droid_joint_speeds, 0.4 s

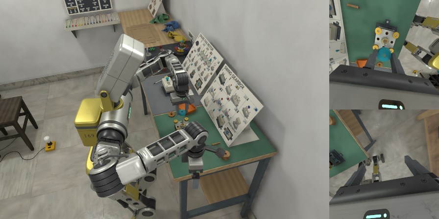R joints -19 128 34 105 -53 89 -147, 380 -309 292, 0 0 -100, 0 -100 0, 110. L joints 100 39 -82 117 -77 99 3, 362 116 203, 0 0 -100, -97 -23 0, 37. Torso joints 386. Base. Camera 309 -805 1055, -3 74 -67, 100 0 -5

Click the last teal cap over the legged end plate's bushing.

[0.00, 0.00, 0.00, 0.00, 0.00, 0.00, 0.00, 0.00, -0.04, -0.03, -0.03, 0.00, -0.06, -0.04, 0.02, 0.76, 0.000, 0.000, 0.000, 0.000]
